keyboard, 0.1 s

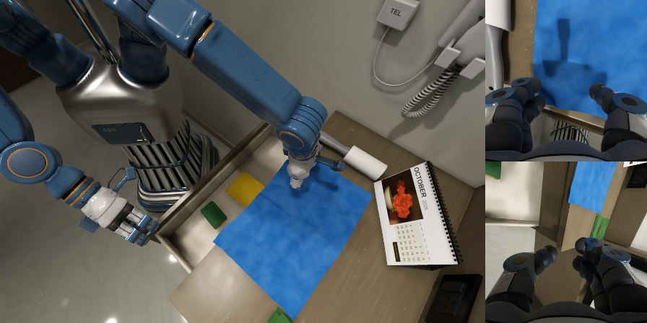R -220 470 96, 64 68 -36, 59 -73 -34, 20, tips 0 -22 116, 15 21 117, -15 20 117. L 150 518 258, 25 96 8, -42 18 -89, 61, tips 0 43 116, 15 -41 117, -15 -40 117. Camera 1420, -2 88 48, 100 2 0

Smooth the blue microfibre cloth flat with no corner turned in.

L> a3 f3 w4 i2 e3 l1 x1
